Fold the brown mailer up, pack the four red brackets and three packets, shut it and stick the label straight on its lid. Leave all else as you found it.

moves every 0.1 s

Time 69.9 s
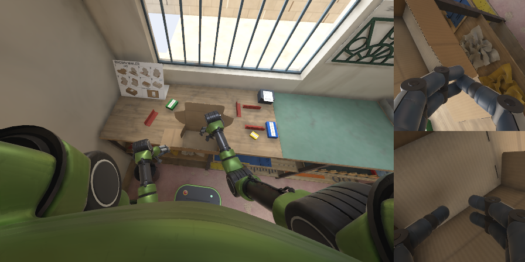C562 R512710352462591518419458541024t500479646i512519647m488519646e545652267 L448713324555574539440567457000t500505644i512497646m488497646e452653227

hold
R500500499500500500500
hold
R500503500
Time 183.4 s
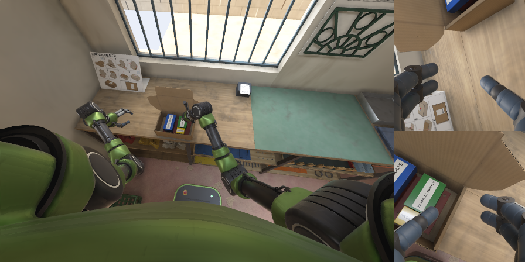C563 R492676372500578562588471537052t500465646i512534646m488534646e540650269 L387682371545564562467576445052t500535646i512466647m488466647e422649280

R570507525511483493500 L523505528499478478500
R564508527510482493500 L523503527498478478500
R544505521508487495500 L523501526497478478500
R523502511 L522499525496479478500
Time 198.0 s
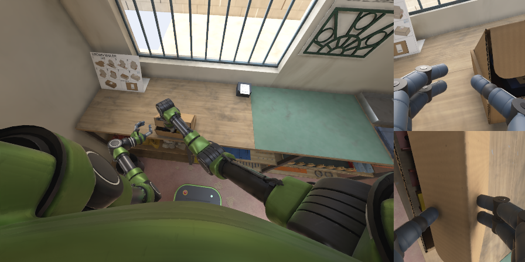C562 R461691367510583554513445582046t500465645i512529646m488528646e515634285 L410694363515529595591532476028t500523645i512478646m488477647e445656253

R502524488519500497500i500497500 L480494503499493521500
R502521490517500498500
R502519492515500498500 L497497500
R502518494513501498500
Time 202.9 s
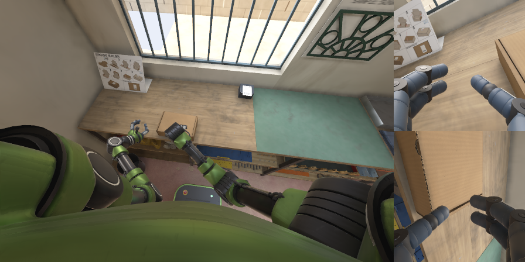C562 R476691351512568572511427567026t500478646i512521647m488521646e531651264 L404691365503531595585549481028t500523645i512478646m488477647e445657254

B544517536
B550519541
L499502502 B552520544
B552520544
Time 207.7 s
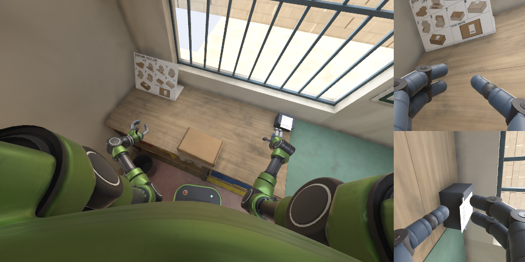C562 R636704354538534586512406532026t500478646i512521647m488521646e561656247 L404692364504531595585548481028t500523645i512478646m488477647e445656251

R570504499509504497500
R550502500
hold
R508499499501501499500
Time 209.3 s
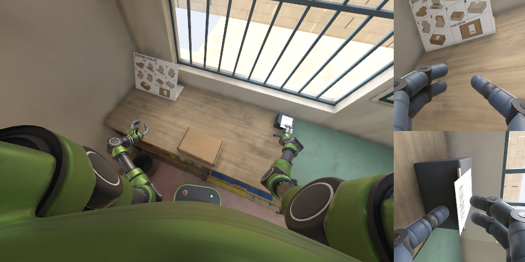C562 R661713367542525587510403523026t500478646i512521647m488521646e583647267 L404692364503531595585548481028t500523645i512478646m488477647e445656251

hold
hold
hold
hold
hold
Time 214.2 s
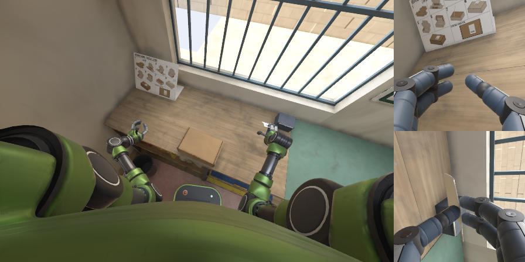C562 R614688354535542584518409539000t500493644i512508646m488509646e556656241 L404692364503531595585548481014t500516646i512485647m488485647e445656251

R454503485
R476502492
hold
hold
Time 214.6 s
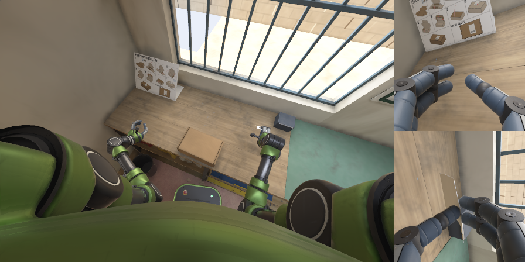C562 R605689351532545583519411541000t500493644i512508646m488509646e553656235 L404692364503531595585548481014t500516646i512485647m488485647e446656252

hold
hold
Rt500501501
hold
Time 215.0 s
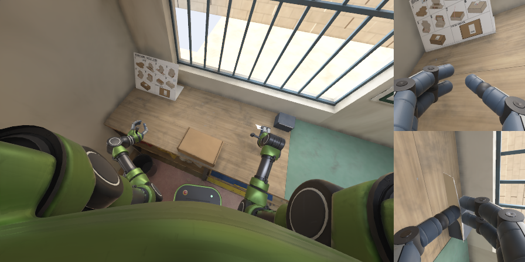C562 R605689351532545583519411541000t500493644i512508646m488509646e552656235 L404692364503531595585548481014t500516646i512485647m488485647e445656251

L499500498
hold
hold
Rt500500499
Ri500500499m500499499
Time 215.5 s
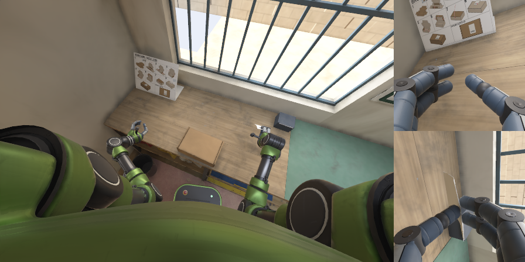C562 R605689351532545583519411541000t500493645i512508646m488509646e552656235 L404693364503531595585548481014t500516646i512485647m488485647e445656251

hold
Rm500499500
hold
hold
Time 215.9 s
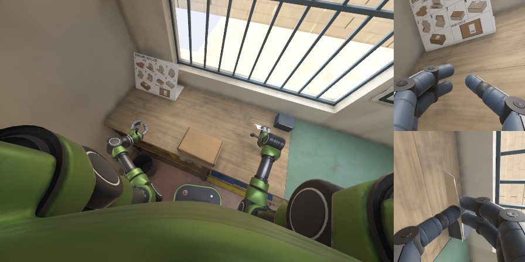C562 R605689351532545583519411541000t500493644i512509646m488508646e552656235 L404693364503531595585548481014t500516646i512485647m488485647e445656251

B500502500
B501504499
B501505499
B501506499
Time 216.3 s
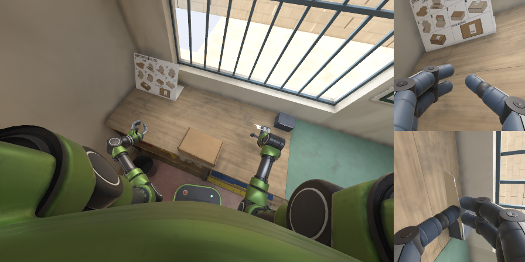C562 R605689351532545583519411541000t500493644i512509646m488508646e552656235 L404692364503531595585549481014t500516646i512485647m488485647e445656252

B501508499
B502509499
Rt500501500 B502509498
B502510498
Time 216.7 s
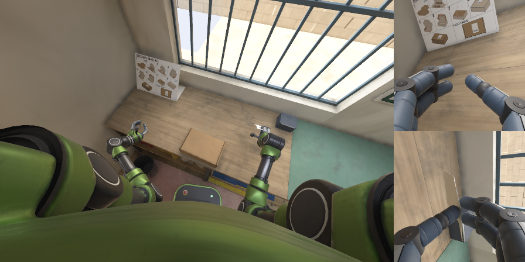C562 R605689351532545583519411541000t500493644i512509646m488508646e552656235 L404693364503531595585548481014t500516646i512485647m488485647e445656252

B502510498
B502510499
Ri500499500 B501510499
B501510498
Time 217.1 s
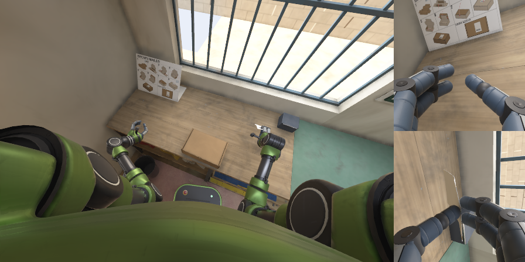C562 R605689351532545583519411541000t500493644i512509646m488508646e552656235 L404693364503531595585548481014t500516646i512485647m488485647e445656251

B502509498
Ri500499500 B502508499
B501506499
B501505499
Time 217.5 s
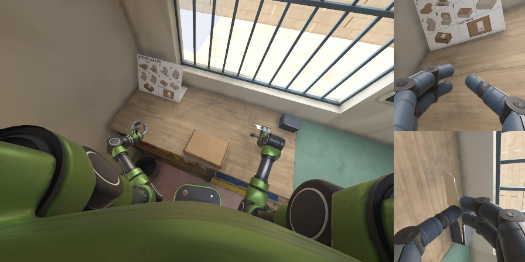C562 R605689351532545583519411541000t500493644i512509646m488508646e553656235 L404693364504531595585548481014t500516646i512485647m488485647e446656251

Ri500499500m500500499 B501504499
B500503499
hold
hold
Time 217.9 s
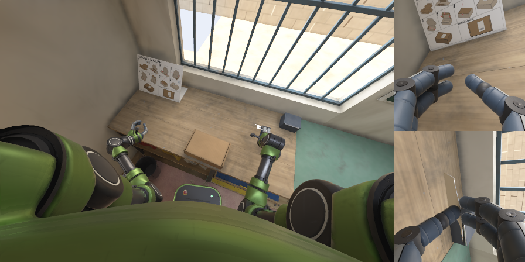C562 R605689351532545583519411541000t500493644i512509646m488509646e553656235 L404693364503531595585548481014t500516646i512485647m488485647e446656251

hold
Ri500499500m500499500
hold
hold
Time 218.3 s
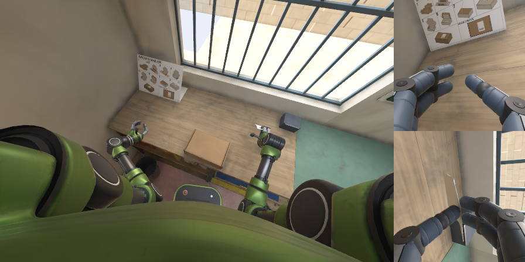C562 R605689351532545583519411541000t500493644i512508646m488509646e552656235 L404693364503531595585548481014t500516646i512485647m488485647e445656251

hold
R477497494500501499500 L514500498502509505500
R454494489500502498500 L529501497504518509500
R436492485500502498500m500499500 L540502496506525513500
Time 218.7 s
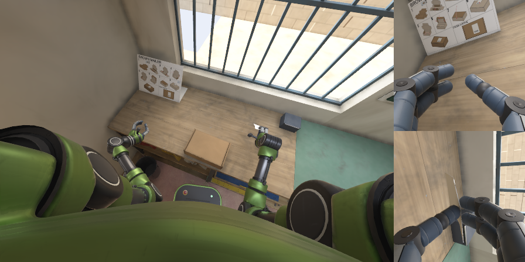C562 R599688350533545583519411541000t500493644i512508646m488509646e551656231 L408693364510530595581553475014t500516646i512485647m488485647e445656251

R431491483501502498500i500499499 L542501495507527513500
R431491482501501498500 L542501495507528514500
R431491482501501498500m500499500 L542501495507528513500
R432491481502500498500i500499499 L542502496507528513500
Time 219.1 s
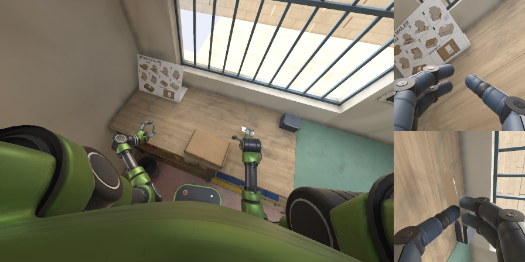C562 R578686345536544582518410540000t500493644i512508646m488509646e553655220 L422693363532526591563566459014t500516646i512485647m488485647e445656252

R433492480 L542502496507528513500
R433493479503499499500 L542501495507528513500
R433493478503499499500 L542501494507528513500
R432495477504499499500i500499500 L541501494507528513500
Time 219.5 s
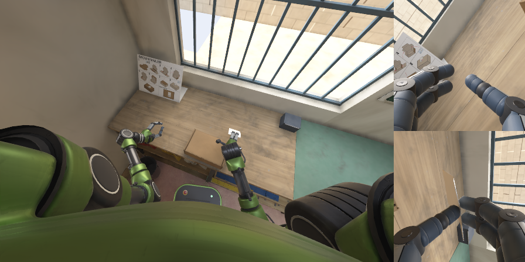C562 R552683338538541583516409538000t500493644i512508646m488509646e562654217 L438694361559526576533579447014t500516646i512485647m488485647e444656254

R433498476504499499500 L541501495507528513500
R433504476504499498500 L540501495507528512500
R434510476505499498500 L540501495507528512500
R437519477505500498500 L540501495507528512500
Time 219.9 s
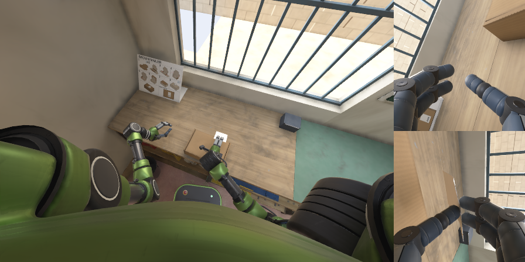C562 R529683330538535585513407533000t500493644i512508646m488508646e568654224 L453695359577531556503586449014t500516646i512485647m488485647e442656258

R443526478504501498500 L540500495508528512500
R460529482501501500500 L540501494508528512500
R478529487497500501500 L540500494508528512500
R492529490495499503500 L540500494508528512500
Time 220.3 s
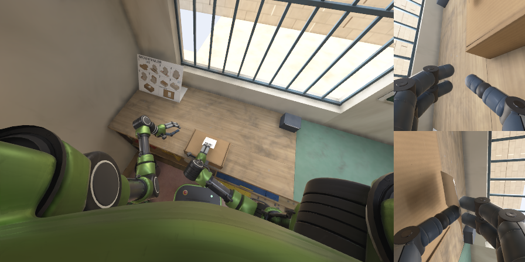C562 R514692323540533586512406530000t500493644i512508646m488508646e565656231 L467696357587539531474588461014t500516646i512485647m488485647e443656262

R497527492494499503500m500498499 L540500493508528512500
R499519494t500500499 L541500494508528512500
R500510497497500502500 L540500493508528512500
R500503498 L540500494508528512500
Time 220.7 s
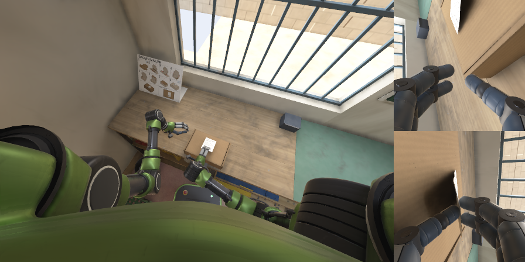C562 R513699321538538584515407535000t500492644i512508646m488508646e564656232 L479696355587548509454586479014t500516646i512485647m488485647e444655268

Rt500501500i500499500 L540500493508528512500
L540499493508528512500
L541499492508527512500
Rm500499500 L541499492508527512500
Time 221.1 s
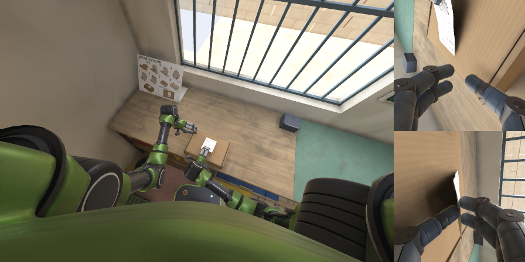C562 R513700321538539584516408536000t500492644i512508646m488507646e565656231 L492697352578561486439579505014t500516646i512485647m488485647e448654274

Rm500500501 L538499492507526511500
Rm500500501 L526499494505519508500
Rm500500499 L514499496
Rm500500499 L504499498
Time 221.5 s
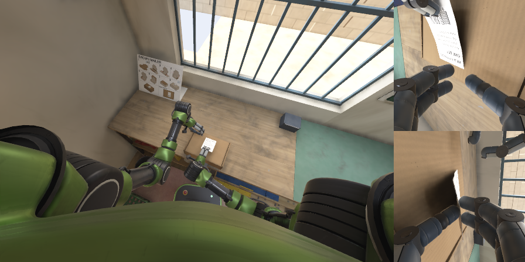C562 R512700321538539584516408536000t500492644i512508646m488508646e564656231 L504697349564571471435570528014t500516646i512485647m488485647e453652279

Rt500502500
hold
hold
hold
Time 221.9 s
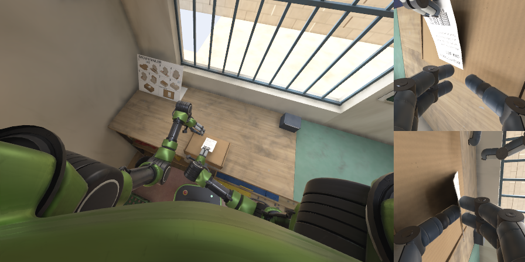C562 R513700321538539584516408536000t500493644i512508646m488509646e565656231 L504697349564571471435570529014t500516646i512485647m488485647e453652279

Rm500499500
L500500500
Rt500501499
hold
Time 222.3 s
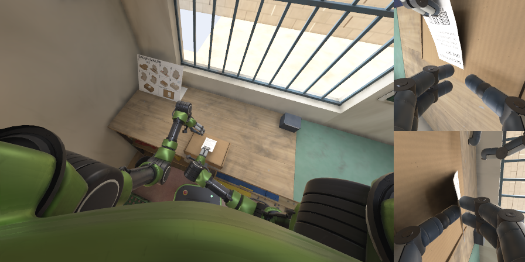C562 R513700321538539584516408536000t500493644i512508646m488509646e565656231 L504697349564571471435570529014t500516646i512485647m488485647e453652279

Ri500499499
Rm500498499
hold
hold
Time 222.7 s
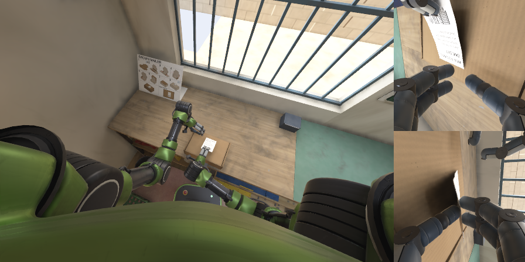C562 R513700321538539584516408536000t500493644i512508646m488508646e565656231 L504697349564571471435570529014t500516646i512485647m488485647e453652279

hold
R498501501497500501500t500501500 L508500494
R496503502493500503500m500498500 L515501488
R494505503490500504500t500500499 L521502484
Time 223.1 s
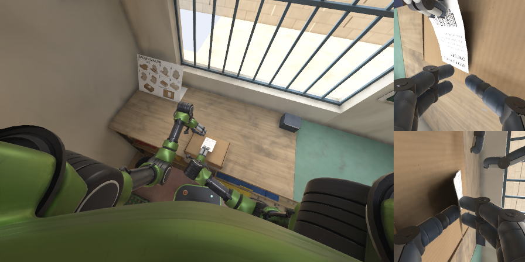C562 R512701322537544582517410540000t500493644i512508646m488508646e564656232 L507697347564571471435570529014t500516646i512485647m488485647e454652278

R494505502490500504500 L522503482
R496503501493500503500 L522503482
Rt500501500 L522503482
L522503483500499500500
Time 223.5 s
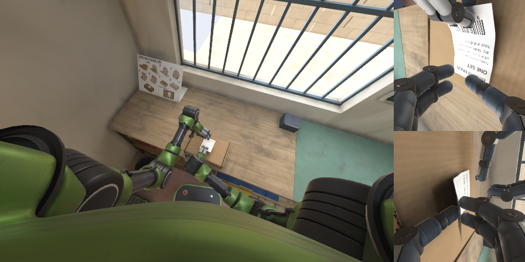C562 R510702322536551578520414547000t500492644i512508646m488507646e561656233 L515698342564571471435570529014t500516646i512485647m488485647e455653275

L520504484
Ri500499500m500500499 L514507488
L508509492
L503511495
